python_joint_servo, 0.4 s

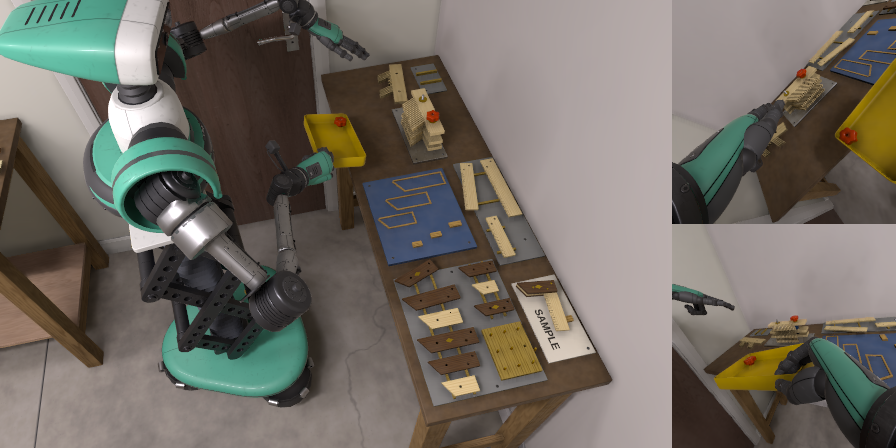R joints 42 49 -85 128 158 44 -45, 378 47 993, 20 80 -57, 98 -11 19, 0, tips 15 41 124, 22 56 126, 6 51 125, -10 43 56, -22 42 51. L joints 31 56 -16 104 63 -75 2, 515 317 1068, 0 0 -100, -94 35 0, 29, tips 56 -104 74, 26 -144 97, 5 -152 103, -10 -38 59, -24 -37 54. Torso joints 363. Base. Camera 142 -920 2033, 16 57 -81, 94 -33 -4
right.servo_j([0.730, 0.849, -1.477, 2.231, 2.749, 0.764, -0.787])
right.gripper.move(0.000)
right.move_thumb(0.015, 0.041, 0.124)
right.move_index(0.022, 0.056, 0.126)
right.move_middle(0.006, 0.051, 0.125)
right.move_ring(-0.010, 0.043, 0.056)
right.move_little(-0.022, 0.042, 0.051)
left.servo_j([0.542, 0.980, -0.284, 1.809, 1.101, -1.314, 0.027])
left.gripper.move(0.029)
left.move_thumb(0.056, -0.104, 0.074)
left.move_index(0.026, -0.144, 0.097)
left.move_middle(0.005, -0.152, 0.103)
left.move_ring(-0.010, -0.038, 0.059)
left.move_little(-0.024, -0.037, 0.054)
torso.move(0.363)
base.move(0.000, 0.000, 0.000)

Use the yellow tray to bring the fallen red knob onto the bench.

right.servo_j([0.723, 0.854, -1.475, 2.236, 2.734, 0.763, -0.779])
right.move_thumb(0.014, 0.074, 0.105)
right.move_index(0.019, 0.034, 0.115)
right.move_middle(0.005, 0.040, 0.119)
right.move_little(-0.021, 0.042, 0.051)
left.servo_j([0.537, 0.983, -0.281, 1.818, 1.101, -1.315, 0.033])
left.move_ring(-0.010, -0.037, 0.059)
base.move(0.064, 0.032, 0.042)
